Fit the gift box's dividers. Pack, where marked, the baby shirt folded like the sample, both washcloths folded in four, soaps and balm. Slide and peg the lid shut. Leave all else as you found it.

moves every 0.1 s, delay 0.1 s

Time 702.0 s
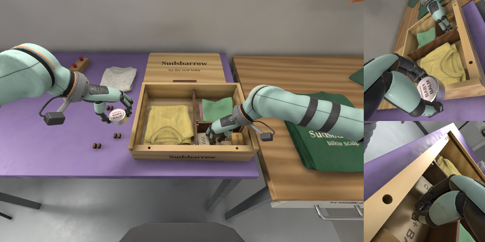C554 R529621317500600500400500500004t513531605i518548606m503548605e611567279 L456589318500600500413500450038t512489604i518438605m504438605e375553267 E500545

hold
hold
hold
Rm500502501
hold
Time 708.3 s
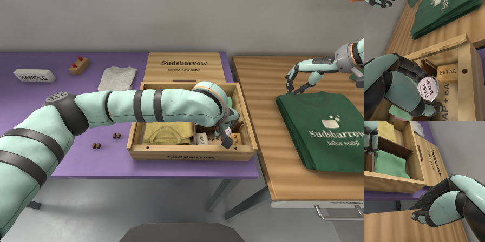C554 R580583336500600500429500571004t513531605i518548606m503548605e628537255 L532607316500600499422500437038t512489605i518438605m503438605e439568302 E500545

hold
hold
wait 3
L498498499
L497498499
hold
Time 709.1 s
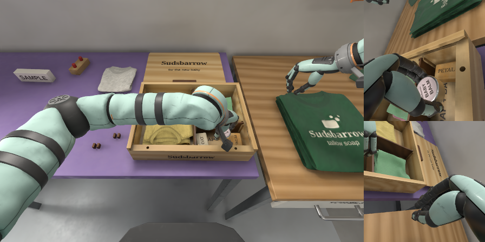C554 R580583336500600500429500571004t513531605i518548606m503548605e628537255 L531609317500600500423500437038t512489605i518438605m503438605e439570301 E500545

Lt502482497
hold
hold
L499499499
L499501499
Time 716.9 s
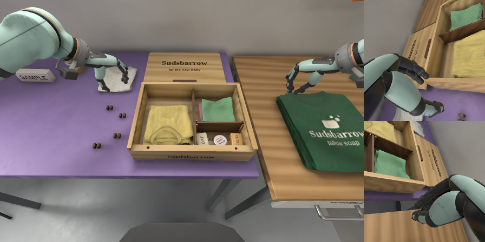C554 R580583336500600500429500571004t513531605i518548606m503548605e628537255 L451583343501600499428500430045t513490605i518432606m503432606e381552277 E500545

hold
L500499498
hold
L500498499
L500498499
hold
B504499500
B515498499
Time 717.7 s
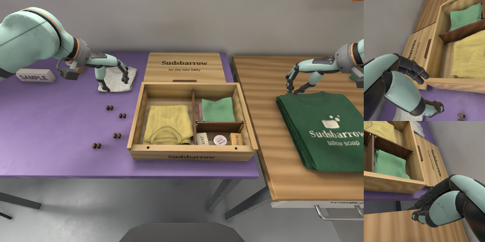C554 R580583336500600500429500571004t513531605i518548606m503548605e628537255 L451583343501600500428500430045t513490605i518432606m503432606e382552278 E500545

B525496498
B528496498
B520497499
hold
hold
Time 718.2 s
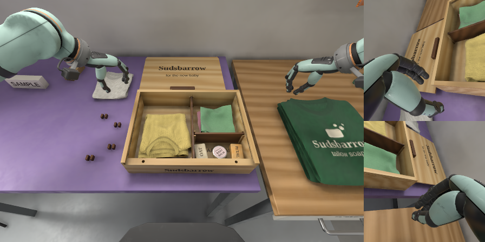C555 R580584336500600499429501571004t513531605i518548606m503548605e628537253 L451584342500600498428499430045t513490605i518432606m503432606e381552275 E500545

hold
hold
hold
hold
hold
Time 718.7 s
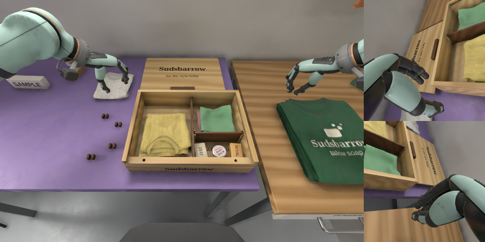C554 R580583337500600500429500571004t513531605i518548606m503548605e628538256 L451583343501600499428500430045t513490605i518432606m503432606e382553278 E500545

hold
hold
hold
R500502500 L500502500
R500510502e500517505 L500510502e500508504
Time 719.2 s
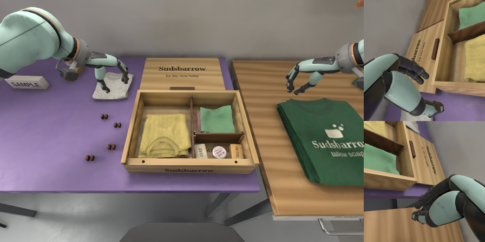C554 R580582336500600500429500571004t513531605i518548606m503548605e628537255 L451583342501600500428500430045t513490605i518432606m503432606e381552278 E500545

R499518501499500500500e502529505 L500518501499500500500e498516505
R499524500e502533505 L500524500e497522505
R500523500e502530503 L500523500e497520504
R500519498e502526502 L499519498e497518504
R500514497e502522502 L499513497e497516504
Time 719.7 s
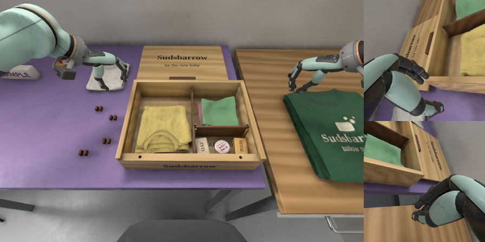C557 R580584331500600499429501571004t513531605i518548606m503548605e630541250 L451584337500600499428499430045t513490605i518432606m503432606e380551273 E500545

R500507497501500500500e502518502 L500507497e497513505
R500499497e501511501 L500500498501500500500
hold
L500496498
hold
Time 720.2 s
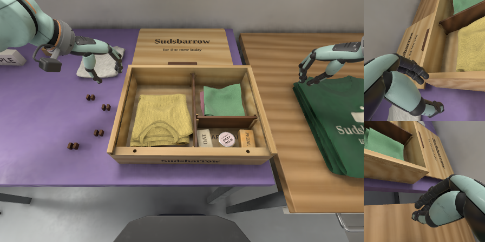C559 R580577325500600500429500571004t513531605i518548606m503548605e630537244 L451578332500600500428500430045t513490605i518432606m503432606e378545269 E500545

hold
R498500504499502501500t500497500i500503500m500503500 L499500504499498499500t500504500i500496500m500496500
R495500509499504502500t500491500i500509500m500509500 L498500508499496497500t500510500i500490500m500490500
R493499514499506504500t500486500i500514500m500514500 L498499511498494496500t500515500i500485500m500485500
R492499517498508505500t500482500i500517500m500514500 L497499514498492496500t500517498i500486499m500483499
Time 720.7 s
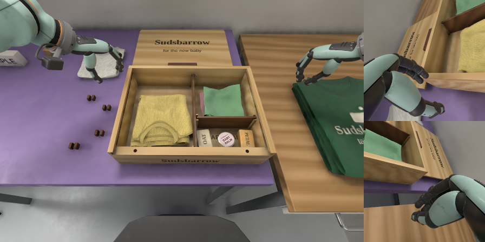C559 R579578328498600498432500574013t513527605i518552606m503553605e629540249 L451578334503600498431501427057t513495605i518426606m503426606e379546270 E500545

R491499519497510505500t500481500i500518500m500516500 L497499517498490495500t500513498i500490499m500487499
R490499521497511505500t500481500i499519500m500518500 L497499518497489494500i500493498
R489499523498512506500t500481500i499519500m500521500 L496499519497489494500
R489499523498512506500t500482498i500515499m500520499 L496499519498489494500
R489499522498511506500i500511498m500514499 L497499519498489494500
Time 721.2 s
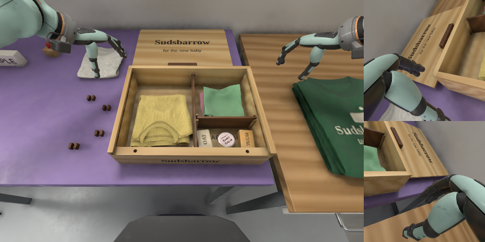C559 R573578340486599494449498586069t513499605i518581606m503580606e625546260 L450578345514599494447503415081t513511603i518414605m503410605e382548274 E500545

R489498522498511506500 L497499519497489495500
R489499522498511506500 L497499518497489495500
R489499522498511506500 L497499518498489494500
R489499522497511506500 L497499519498489494500
R490499523497512506500 L497499519498489494500
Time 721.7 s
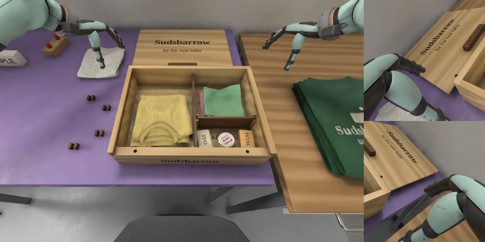C559 R568578352474596493466498594080t513490603i518589604m503590605e620549268 L449578354525596493464502407081t513511603i518414605m503410605e385549277 E500545

R490500523498512506500 L497500519498490494500
R489502522499511506500 L497502519498490494500
R490507520499510506500 L497506519498489494500
R490510520499509506500 L497510519499490494500
R491514518500508506500 L498514519499492494500
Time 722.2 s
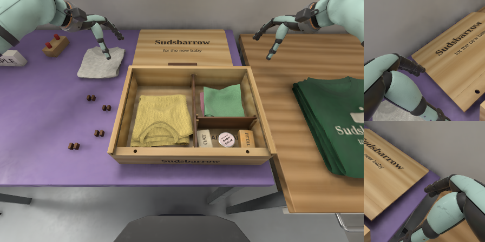C559 R562580365462592495487500599080t513490603i518589604m503590605e612552277 L448580366538592494484500401081t513511603i518414605m503410605e390551282 E500545

R492517517500507506500 L499517518500493494500
R492518516500506505500 L499518516500493495500
R492517515501506505500 L498517516500493495500
R492515514501506505500 L498516515501494495500
R493513513500505504500 L499514513501495496500
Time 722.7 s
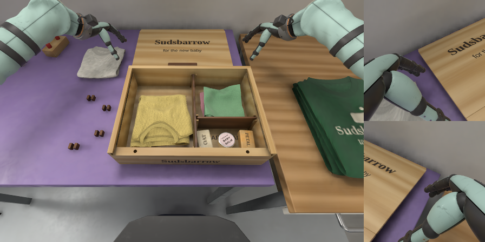C559 R556590376451587500501500600080t513490603i518589604m503590605e603559283 L447590377549587499499499400081t513511603i518414605m503410605e397559286 E500545

R495510509500504503500 L500510509500496497500
R496507506501503502500 L500507506500497498500
L500503502
hold
R500498499500500500500
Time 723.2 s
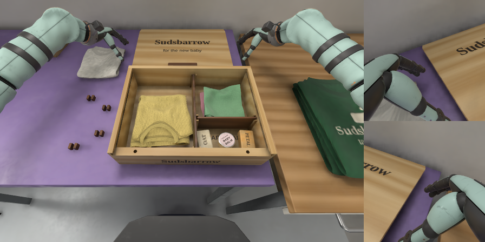C559 R554595381447585503506500600080t513490603i518589604m503590605e599562285 L447595382553585502504499400081t513511603i518414605m503410605e400561287 E500545

hold
hold
hold
R500498498
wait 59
Lm500496500
Lm500485496
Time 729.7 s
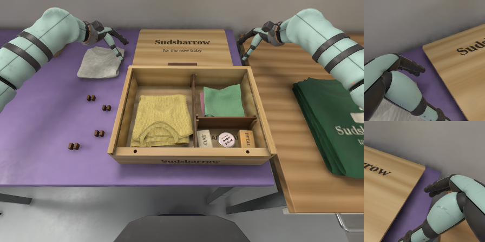C559 R554595381447585503506500600080t513490603i518589604m503590605e599562285 L447595382553585502504500400081t513511603i518414605m503410605e400561287 E500545

Lm500485495
Lm500486495
Lm500491497
Lm500494498
Lm500495499
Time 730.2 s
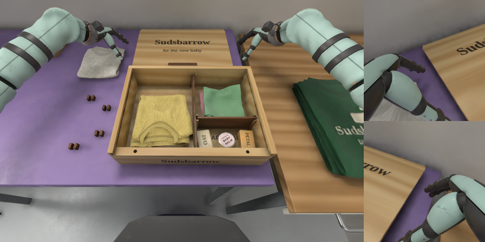C559 R554595381447585503506500600080t513490603i518589604m503590605e599562285 L447595382553585502504500400081t513511603i518414605m503390599e400561287 E500545

hold
hold
hold
hold
L500498499
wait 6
Rm500511498
Rm500515496
Rm500514496
Rm500511496
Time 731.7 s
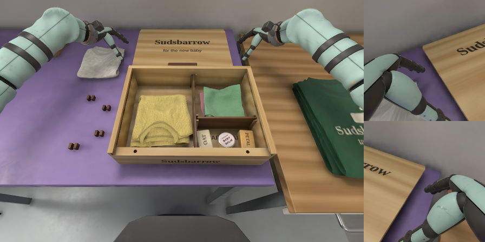C559 R554595381447585503506500600080t513490603i518589604m503603602e599562285 L447595382553585502504500400081t513511603i518414605m503387599e400561287 E500545

Rm500508497
Rm500506498
hold
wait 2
R499499498 L501498499
R498500499 L502500499
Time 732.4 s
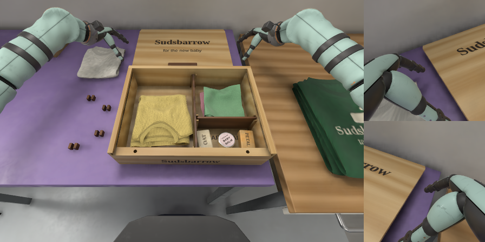C559 R554595381447585503506500600080t513490603i518589604m503612599e599562285 L447595382553585502504500400081t513511603i518413605m503387599e401561287 E500545

R498502499 L503502498
R497502499 L503502498500499499500
R497502499 L503502499
R497502499 L503503499
R496503499 L503503498
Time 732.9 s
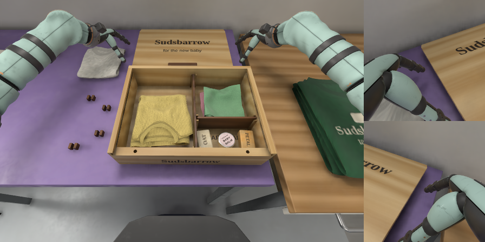C559 R553597381447585503506500600080t513490603i518589604m503612599e598563286 L448597382553585502505500400081t513511603i518413605m503387599e401563287 E500545

R496503499 L503503498
R496503498 L504502499
R496503498 L503502499
R497503499 L503502499
R497503499 L503503499
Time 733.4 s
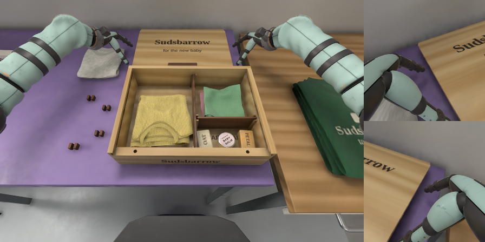C559 R551600381447585503506500600080t513490603i518589604m503612599e597564286 L450600382553585502505499400081t513511603i518413605m503387599e402564288 E500545

R497503499 L504503499
R497503499 L504503498501500500500
R497502499 L504502498
R496502498 L503502499
R496503498 L503503499
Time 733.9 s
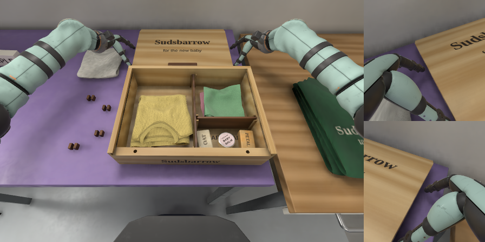C559 R549602382447585503506500600080t513490603i518589604m503612599e596565286 L452602382553585503505500400081t513511603i518412605m503387599e403565288 E500545

R497503499 L503503498
R497503499 L503503498
R497502499 L503502499
R497501499 L503501499
R498500498
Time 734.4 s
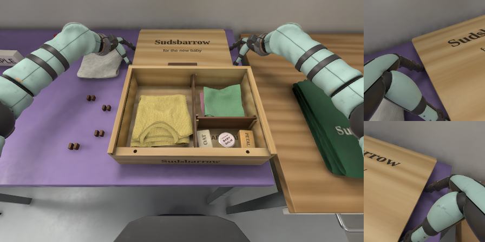C559 R547605382447585503506500600080t513490603i518589604m503612599e595566287 L453604382553585503505500400081t513511603i518412605m503387599e404566288 E500545

hold
hold
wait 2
R499498499 L501499498
hold
R498498498 L502499499
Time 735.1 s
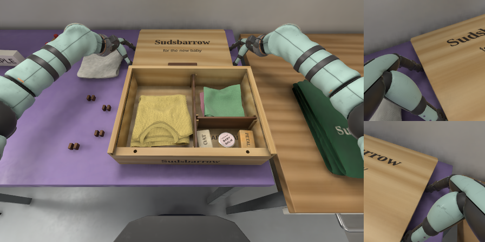C559 R547605382447585503506500600080t513490603i518589604m503612599e594567287 L454605382553585503505500400081t513511603i518412605m503387599e405566288 E500545

R498498498
L501498498
R498498499 L502498498
hold
hold
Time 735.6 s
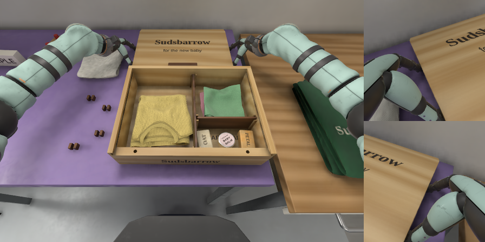C559 R546605382447585503506500600080t512490603i517589604m503612599e594567287 L455605383553584503505500400081t513511603i517412605m503387599e405567288 E500545

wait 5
R499498498
L502499498
R498498498
L502498498
hold
hold
R498498498
hold
hold
hold
hold
R497498499 L503498498
L504498498
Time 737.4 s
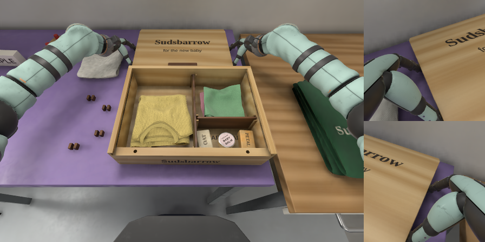C559 R546605382447585503506500600080t511490603i516589604m503612599e594567287 L455605382553585503505500400081t512511603i516412604m503387599e405567288 E500545

R497497498 L503497498500500500500
R497495498 L503496499
L503495499
R497494498 L503494498
R497492498 L503492498
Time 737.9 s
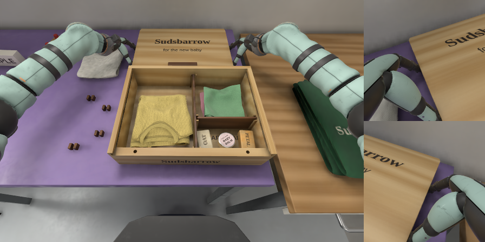C559 R545604382447585503506500600080t510490603i515589604m503612599e594566287 L455604382553584503505500400081t510511603i516412604m503387599e405566288 E500545

R498491498 L503490498
R498490498 L503490498
R497489499 L503490498
R497489499 L503490498
R498490498 L503490498
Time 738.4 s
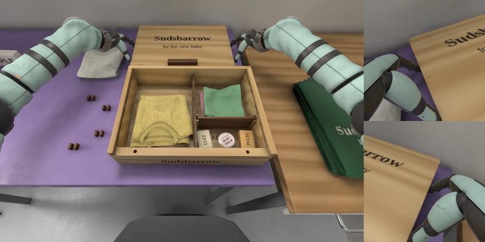C559 R545600382447585503506500600080t510490603i515589604m503612599e595564287 L455600382553585503505500400081t510511603i516412604m503387599e404564289 E500545

R498493498
L503496498
hold
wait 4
R498494498 L503494498
R498490498 L503490498
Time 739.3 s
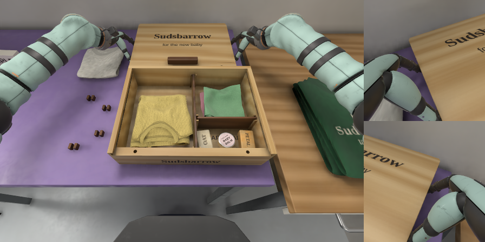C559 R545599382447585503506500600080t510490603i515589604m503612599e595563287 L455599382553584503505500400081t510511603i516412604m503387599e404563289 E500545

R497486498 L502486498
R497483498 L502483498
R497480498 L503479498
R498478498 L503478498
R498478498e498488504 L503477498e503487504
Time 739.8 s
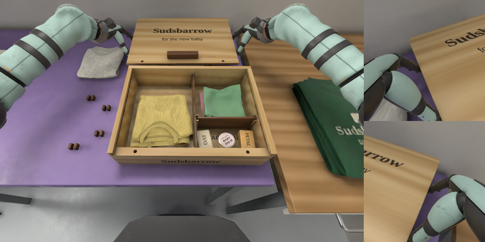C559 R545591382447585503506500600080t510490603i515589604m503612599e596560288 L455591382553585503505500400081t510511603i516412604m503387599e403560289 E500545

R498478498 L503477498
R497478494 L502479494
R498480490 L502481490
R497485485 L502485485
R498490481 L503490481
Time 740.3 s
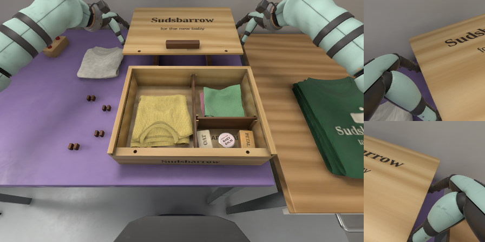C559 R545581379447585503506500600080t510490603i515589604m503612599e600554286 L455582380553584503505500400081t510511603i516412604m503387599e399554288 E500545

R498495479 L503494479
R497497478 L503497478
R497498478 L502498478
R498497479 L503498479
R498498479 L503498479
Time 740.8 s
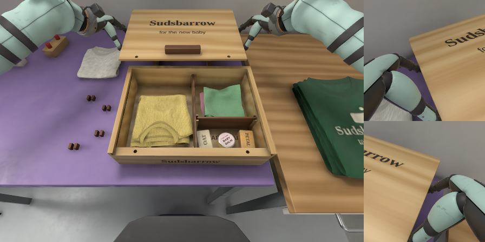C559 R545580369447585504507500600080t510490603i515589604m503612599e608554280 L455580369553585503506500400081t510511603i516412604m503387599e391554282 E500545

R497498479 L502498478
R497498478 L503497478
R498498478 L503498479
R497497479 L503498479
R497498479 L503498478
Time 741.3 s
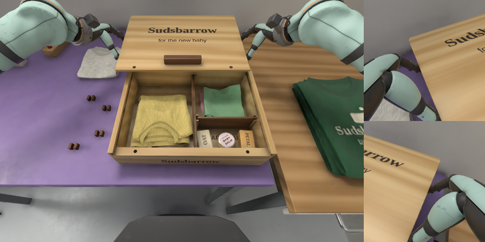C559 R545580358447585504507500600080t510490603i515589604m503612599e614552274 L455580359553585503506500400081t510511603i515412604m503387599e385552276 E500545

R497498478 L503498478
R497498478 L503498479
R497498479 L503498479
R498498479 L503497479
R497498479 L503498478
